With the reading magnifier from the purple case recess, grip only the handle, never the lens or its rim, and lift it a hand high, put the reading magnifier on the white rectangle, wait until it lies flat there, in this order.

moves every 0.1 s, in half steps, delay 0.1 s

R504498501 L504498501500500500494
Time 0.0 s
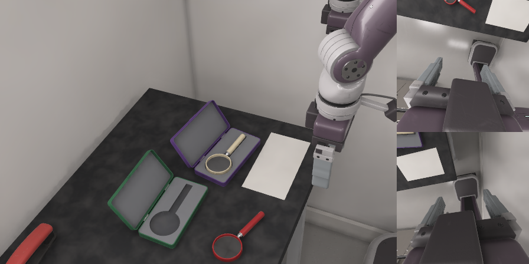C543 R573673492501600500544500590094e623569493 L547665394500600500544500590094e594557403

L500498508500496500500
L493498519500492500494
L483498539500486500500
L473500557500478500493
L465502571500470500500
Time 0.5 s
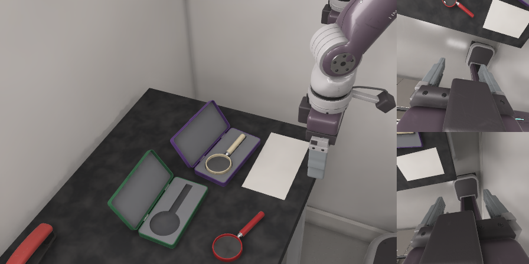C543 R573673492501600500544499590094e623569493 L544665400500600500537500593075e593557405

L460504582500466500494
L456504587499464502500
L456508587501464502494
L457512585501464502500
L457514585502464501494
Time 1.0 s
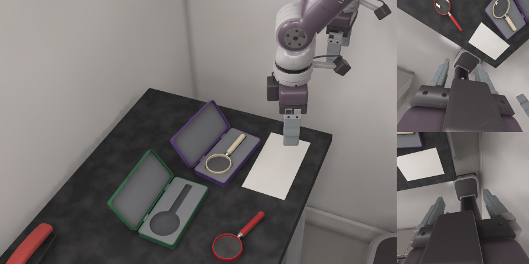C543 R573673492501600500543499590094e623569493 L531668424500600499501501600063e582564417

L457518585502464501500
L457524583501464502494
L457530583501464502500
L458536582501464502494
L461542578501464502500
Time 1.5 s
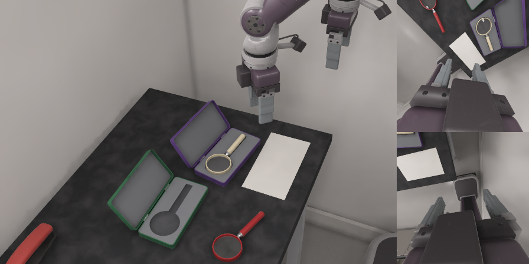C543 R573673492501600500544499590094e624569493 L520674444501600499471501596045e574574427

L462548574501464502497
L466558567501464502500
L468568562501464502500
L472576552501464502500
L479582544501464502500
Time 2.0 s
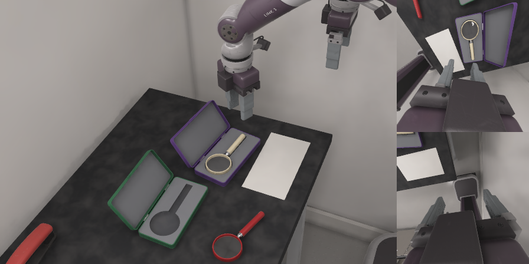C543 R573673492501600500544499590094e624569493 L509692464501600499438502579042e563599440

L484586533501464502500
L490586522501466502500
L494574513503472503500
L498556506501478502500
L500534500501486502500
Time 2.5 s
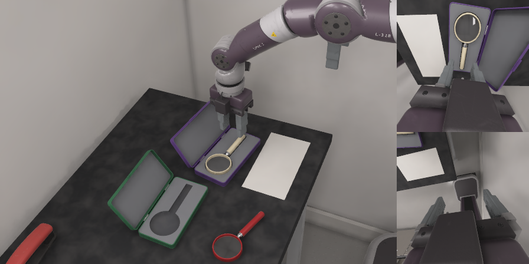C543 R573673492501600500544499590094e624569493 L506712469501600499420501560042e559617444

L502516501
L502506501
hold
L502498499
hold
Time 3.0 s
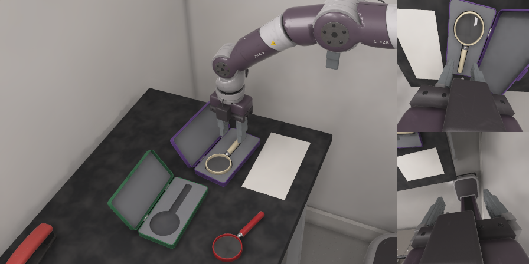C543 R573673492501600500544499590094e624569493 L506716469500600500417500556042e559622444

hold
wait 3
L504496499
L506496500
hold
hold
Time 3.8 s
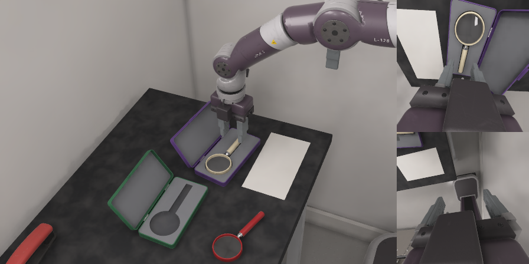C543 R573673492501600500544499590094e624569493 L506715469500600500417500556042e559621444

L502500501500500500491
L502510501
L502524501500502500489
L502534501
L504538501
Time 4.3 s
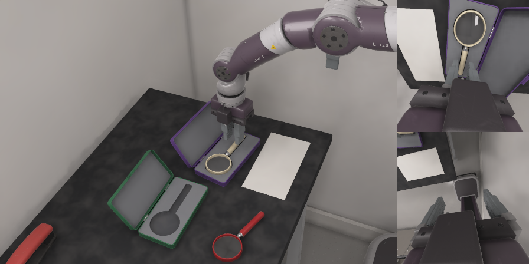C543 R573673492501600500544499590094e624569493 L506719469501600500418501557024e559624444

L504530501
L502520501
hold
L502500499
hold
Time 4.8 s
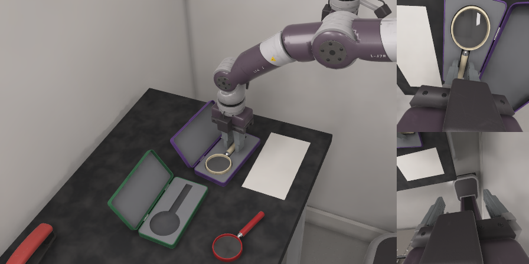C543 R574673492501600500544500590094e624569493 L506725470500600500418500557024e559631444

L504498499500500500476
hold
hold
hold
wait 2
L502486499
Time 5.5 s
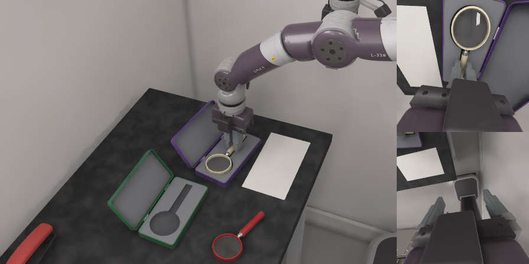C543 R573673492501600500544499590094e624569493 L506725470500600500418500557013e559631444

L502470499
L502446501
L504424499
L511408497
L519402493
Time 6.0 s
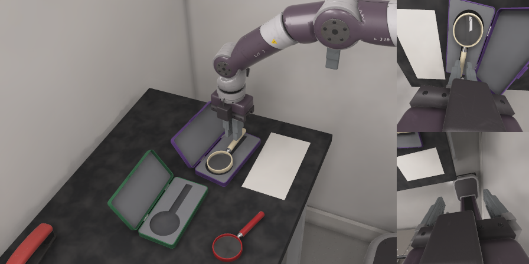C543 R573673492501600500544499590094e624569493 L507710469500600500418500557014e560615444

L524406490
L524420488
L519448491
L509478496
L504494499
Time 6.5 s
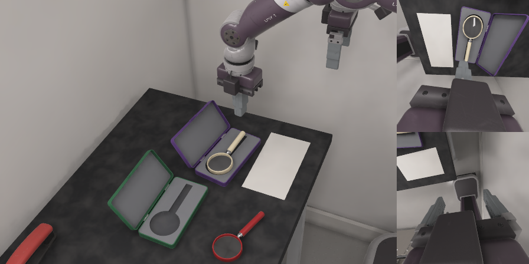C543 R574673492501600500544499590094e624569493 L511694467500600500418500557000e564599442

hold
hold
L502500501500500500528
L499512502
L493528502502498499500
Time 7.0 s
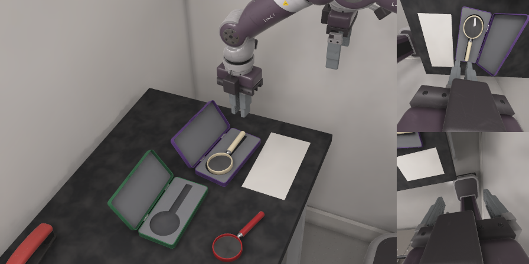C543 R574673492501600500544499590094e624569493 L511694467501600500418500557027e564599442

L486552504505496497500
L481574507507496498500
L484590506507498498500
L486590504505498497500
L493576502504498499500
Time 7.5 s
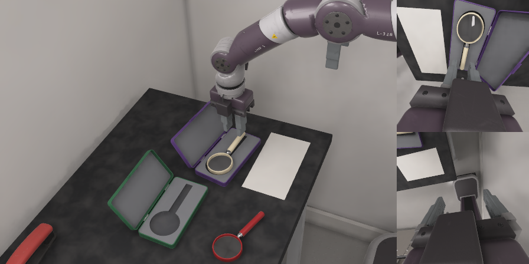C543 R573673492501600500544500590094e624569493 L506715469505600505416501555028e558621442

L499556502
L502536501
L502520501
L502508501
hold
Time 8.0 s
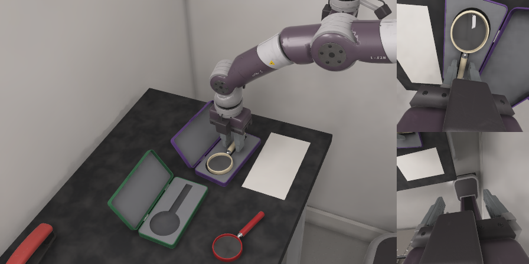C543 R574673492501600500544499590094e624569493 L506724469504600506416500554028e558631442

hold
L502498499499500502472
hold
L502496499500500500500
L502496501
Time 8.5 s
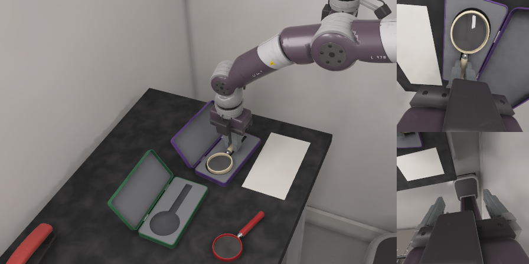C543 R573673492501600500544499590094e624569493 L506725469503600506416500554013e558631442

hold
hold
hold
L504486499
L504470499
L502446499498500501500
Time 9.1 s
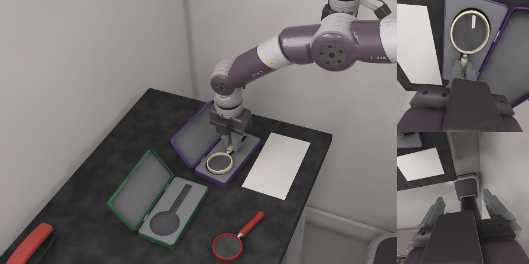C543 R573673492501600500544499590094e624569493 L506724469504600506416500554013e558630442

L505428495495500503500
L510412493493500504500
L515404490491500504500
L522410488493500502500
L524422488
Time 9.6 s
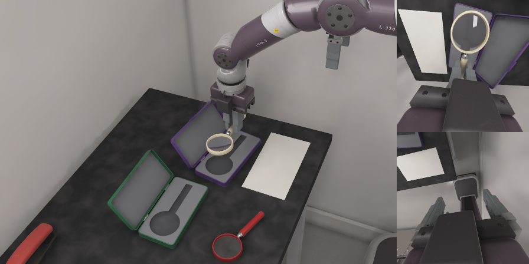C543 R573673492501600500544499590094e624569493 L507702467500600501416499554013e562605442

L521442492498500499500
L514464494
L509482496
L504492499
hold
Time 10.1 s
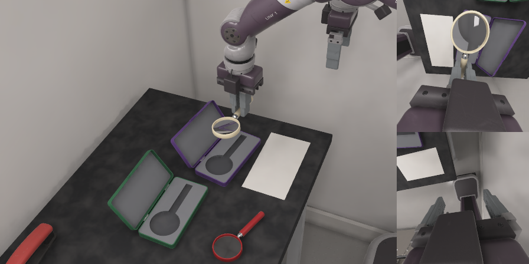C543 R573673492501600500544499590094e624569493 L511692466500600500416500554013e564596441

hold
L513502498
L526510495499498502500
L541520493501496502500
L555528491501494502500
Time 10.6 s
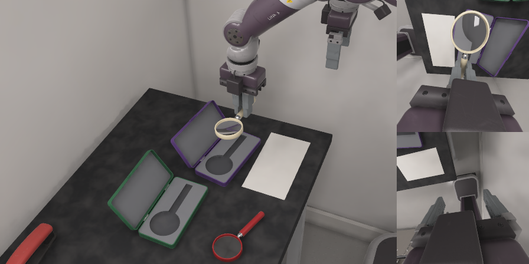C543 R573673492501600500544499590094e624569493 L513693465499600500416499554013e565595441

L563542489499492502500
L568556488499492502500
L562570489502492501500
L553578490502492501500
L540578493501492502500
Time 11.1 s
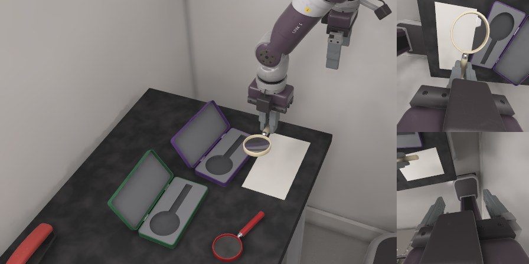C543 R574673492501600500544500590094e624569493 L529707463498600501412497548013e568594443

L529574494499494502500
L518562497499496502500
L509548498
L504532499
L502518501
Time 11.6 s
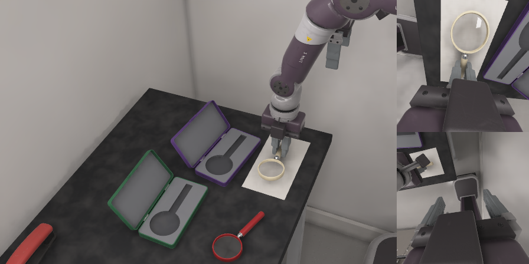C543 R573673492501600500544500590094e624569493 L535726462497600501410497544013e566607445

L502508499
hold
hold
L502498501
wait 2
L502498501500500500517
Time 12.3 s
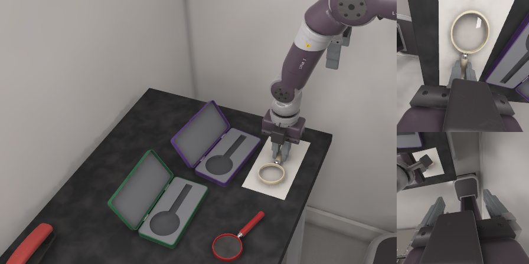C543 R573673492501600500544499590094e624569493 L535729462497600502410496544013e566609446

hold
hold
L502498499
L502490499
L502476499
L504452499
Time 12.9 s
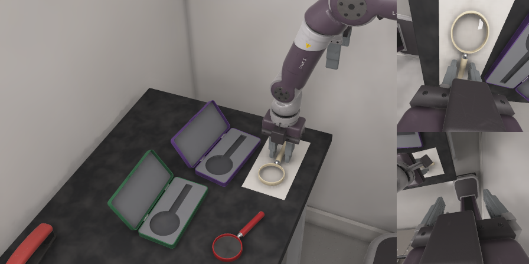C543 R573673492501600500544499590094e624569493 L536728462497600502410496544030e566609446

L504428499
L504412499
L504408499
L504420499
L504442499
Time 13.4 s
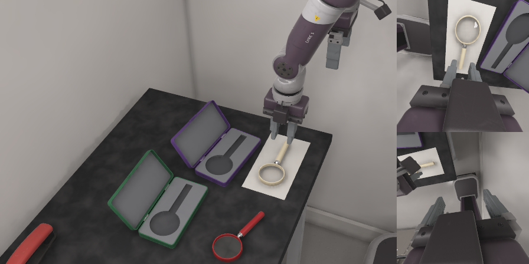C543 R574673492501600500544499590094e624569493 L536707461496600502410496544030e572589442

L502466499
hold
hold
hold
hold
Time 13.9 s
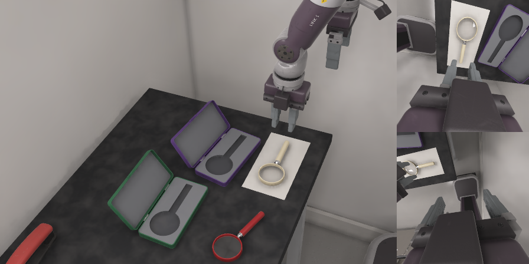C543 R573673492501600500544499590094e624569493 L536701461497600502410496544030e573587441

hold
hold
hold
hold
hold
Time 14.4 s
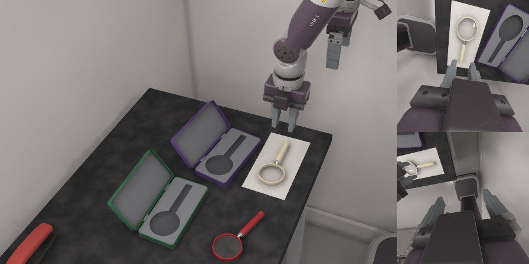C543 R574673492501600500544499590094e624569493 L536701461497600501410496544030e573587441

hold
hold
hold
hold
hold
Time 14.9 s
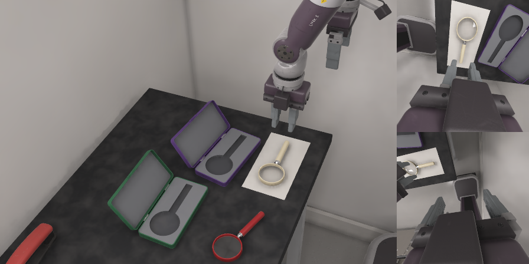C543 R573673492501600500544499590094e624569493 L536701461497600501410496544030e573587441

hold
hold
hold
hold
hold
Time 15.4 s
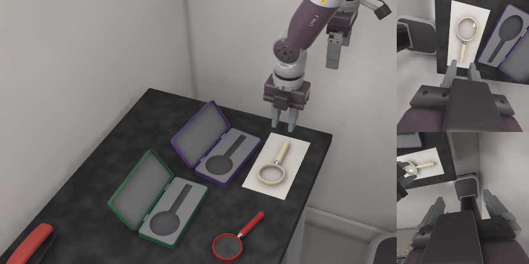C543 R573673492501600500544499590094e624569493 L536701461497600501410496544030e573587441

hold
hold
hold
hold
hold
